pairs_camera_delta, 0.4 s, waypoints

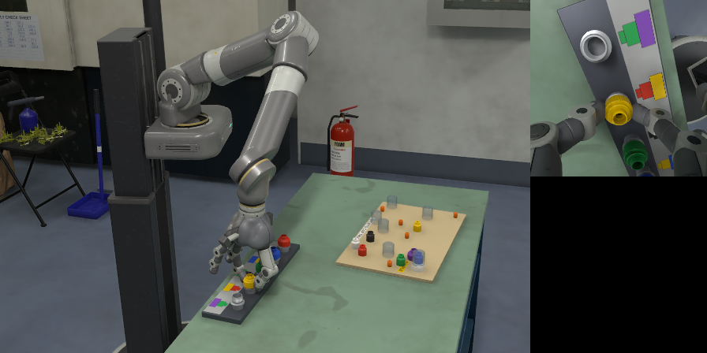R -34 240 1690, -2 91 42, -73 -30 62, 25, tips 0 -25 175, 30 95 176, 0 23 178, -30 103 174. Base. Camera 1718, -3 -93 -37

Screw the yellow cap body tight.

position x=-1 y=+0 z=+0 rotation rx=+0.1 ry=+0.3 rz=+0.3 grip=+5 thumb thumb_x=+0 thumb_y=-3 thumb_z=+0 index index_x=+0 index_y=+0 index_z=+0 middle middle_x=+0 middle_y=+3 middle_z=+0 ring ring_x=+0 ring_y=+0 ring_z=+0 | base forward=+0 left=+0 turn_left=+0.0
